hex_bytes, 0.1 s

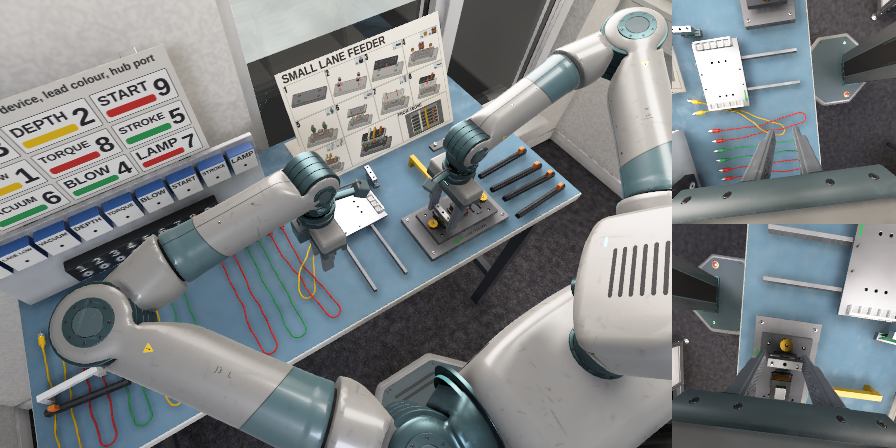R 230 842 537, 0 100 0, -49 0 87, 64. L -58 736 374, 0 100 0, 50 0 -87, 32. Base. Camera 1775, -4 85 52, 100 4 0

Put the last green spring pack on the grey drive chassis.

8008007CC80080080072D800800800800800800C06800800800
